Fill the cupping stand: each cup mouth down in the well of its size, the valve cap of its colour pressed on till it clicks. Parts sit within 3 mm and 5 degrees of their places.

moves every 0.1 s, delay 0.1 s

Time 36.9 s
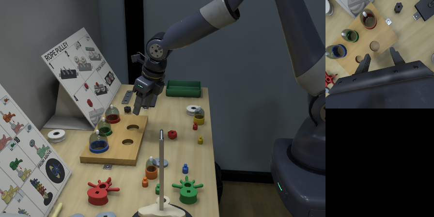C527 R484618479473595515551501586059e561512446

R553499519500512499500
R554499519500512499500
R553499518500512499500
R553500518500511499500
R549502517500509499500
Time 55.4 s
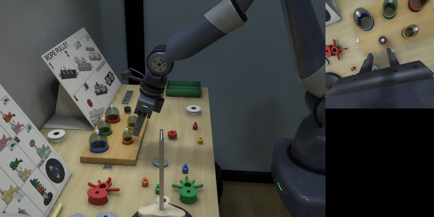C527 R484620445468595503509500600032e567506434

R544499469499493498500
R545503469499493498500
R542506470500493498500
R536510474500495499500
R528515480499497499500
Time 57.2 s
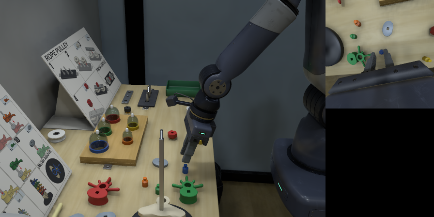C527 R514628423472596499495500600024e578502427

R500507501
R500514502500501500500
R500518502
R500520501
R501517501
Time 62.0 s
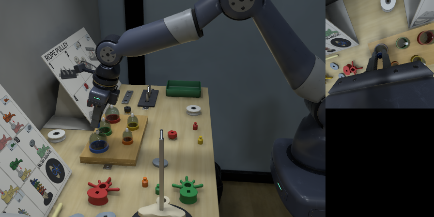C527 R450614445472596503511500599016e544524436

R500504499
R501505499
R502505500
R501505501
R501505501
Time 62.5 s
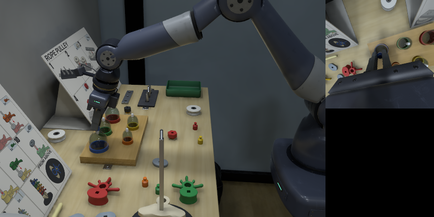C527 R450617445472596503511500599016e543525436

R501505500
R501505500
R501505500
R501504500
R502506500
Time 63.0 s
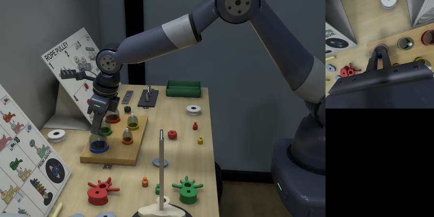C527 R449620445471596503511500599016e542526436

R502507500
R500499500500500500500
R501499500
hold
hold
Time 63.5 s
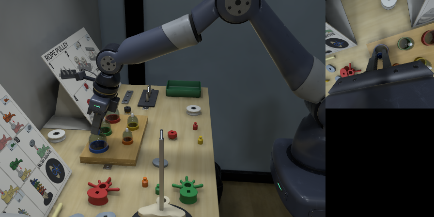C527 R449620445471596503511500599016e542526436

hold
hold
R501499500500500499515
R501499500500500499514
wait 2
R501499501
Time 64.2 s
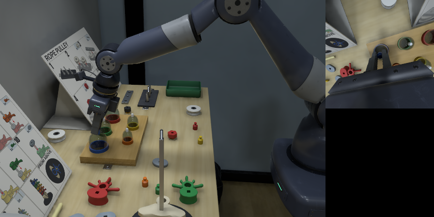C527 R450620445472596503511500599016e542526436

hold
hold
hold
hold
hold
R504489501500501500500
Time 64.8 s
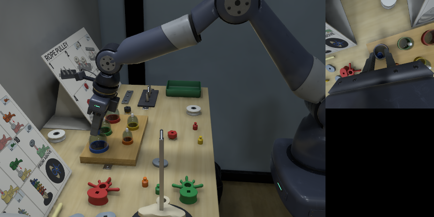C527 R450620445472596503511500599030e542526436

R510479503500503500500
R524478509500505501500
R537485517500507501503
R545493522500509500500
R548499523500509500500
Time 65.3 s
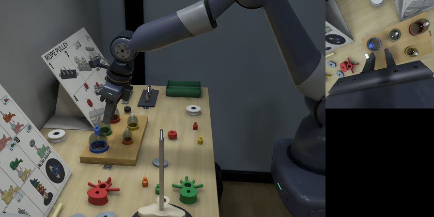C527 R464612452472596506522500598033e554515437

R547503523500509500500
R547504523500509500500
R547504523500509500500
R548504523500509500500
R548505523500509499500
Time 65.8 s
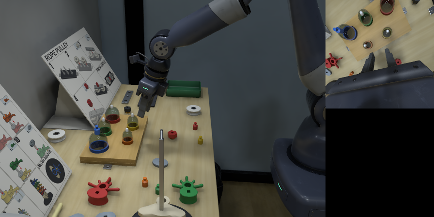C527 R487614463472596510536500593033e566507439

R547505523500509499500
R547505524500509500500
R548506523501509500500
R545509522501508500500
R542512521500508500500
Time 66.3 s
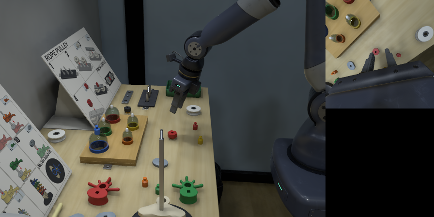C527 R512617476474595515551500586033e580502441

R536515518500506499500
R528517513
R518519508
R509517504
R503510501
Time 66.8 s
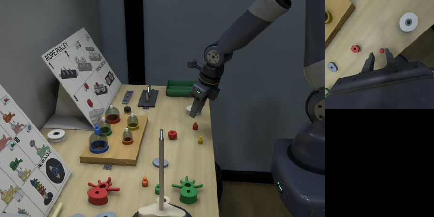C527 R527627484476596517557500582033e582502446

R501503500500500500500
R501500500
hold
R500501500
R499507501
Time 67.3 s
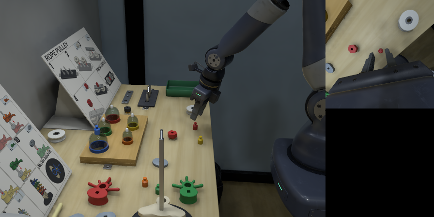C527 R527628484476596517557500582033e581502447

R499514501
R500519501
R500520501
R500517501
R500513500
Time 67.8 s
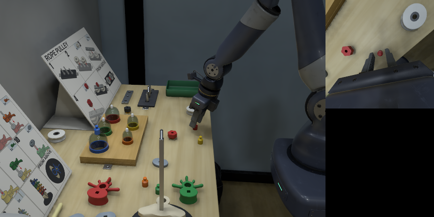C527 R527637484476596517557500582033e575506451

R501507500
hold
hold
R500499500500500500475
hold
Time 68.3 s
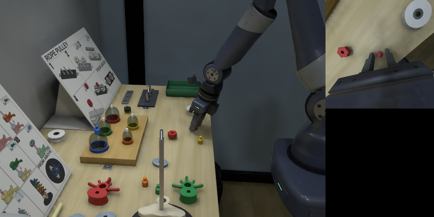C527 R527639485476596517557500582032e572508453

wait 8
R500500500
hold
hold
R500489500
R499476500
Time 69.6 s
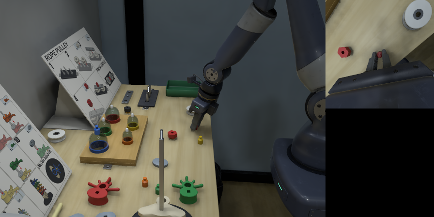C527 R527639484476596517557500582016e574507452

R493463501500498500500
R484458501500496500500
R470463502500495500500
R458471504500495500500
R451481505499496500500
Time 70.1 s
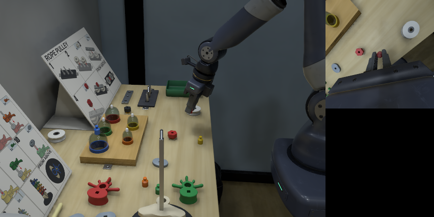C527 R519621485475595516553500585016e582502445

R448488504500496500500
R447493504500495501500
R446495504500495501500
R447495505500495500500
R447495504500495500500
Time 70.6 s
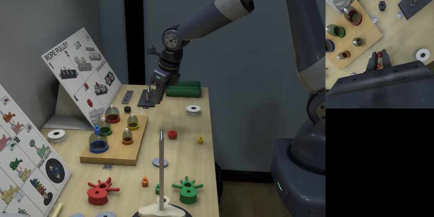C527 R491615487474596513545500589016e568509449

R448496504500496501500
R448497504500496501500
R454498504500497501500
R461501503500498501500
R473504502
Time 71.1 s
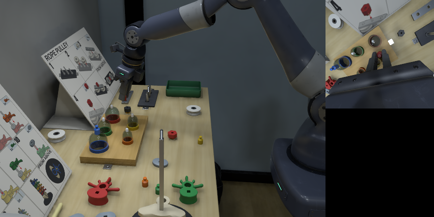C527 R463613489473596511538500592016e550522453

R481506502501499501500
R491504501
hold
hold
hold
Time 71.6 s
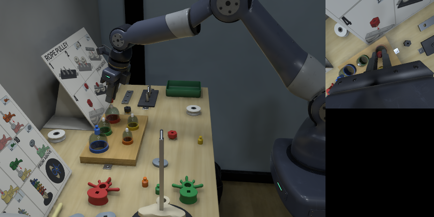C527 R454615489472596511537500593016e544529454

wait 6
R501498500
hold
hold
hold
R502500499
R502502499
R502503499
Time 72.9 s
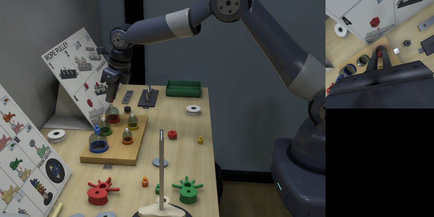C527 R454615489472595511537500593016e544529454

R502505500
R501505500
R501505500
R501505500
R502505500
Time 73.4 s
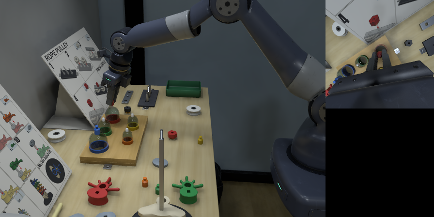C527 R454618489472595511537500593016e543529454

R501505500
R501504500
R501504500
R501505500
R501506500
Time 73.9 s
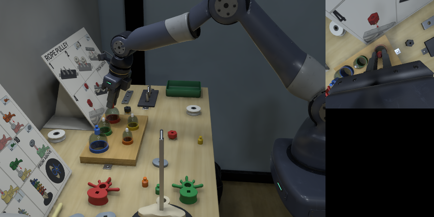C527 R454621489472595511537500593016e543530455

hold
R501499500
hold
hold
hold
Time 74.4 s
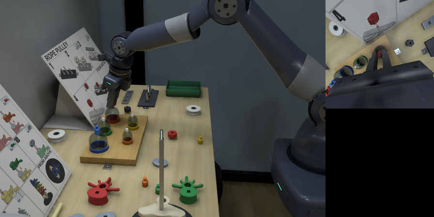C527 R454621489472595511537500593016e543530455

hold
hold
R501499500500500500515
R501499500500500500514
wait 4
R504488496500499500500
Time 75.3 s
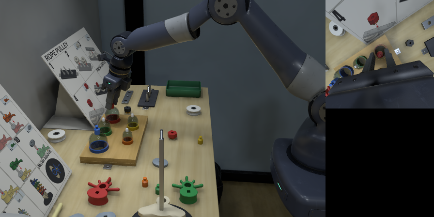C527 R454621489473596511537500593030e542530455

R508478491500497500500
R514477476500494501500
R520485461500491500503
R523492451500490500500
R524499449499490501500
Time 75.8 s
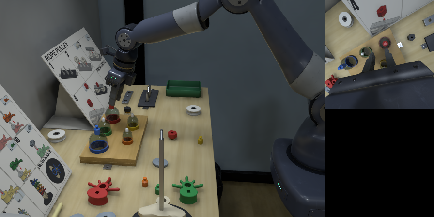C527 R461613477471595508527500596033e552519447

R524503448499489501500
R524503449500489500500
R524504449500490500500
R524504450499490500500
R524504449499489500500
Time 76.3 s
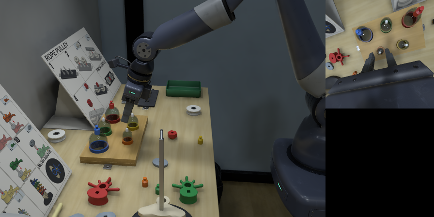C527 R474615449469595502508500600033e562510435

R524504448500489500500
R524504448500489501500
R523505450499489501500
R523507450499490500500
R522510453499491500500
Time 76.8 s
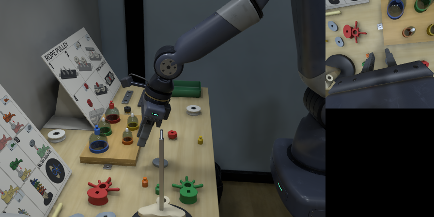C527 R486617421468595496488500599033e569505425

R519514459499493500500
R515517468499496500500
R510519481500498500500
R506518490
R502511497
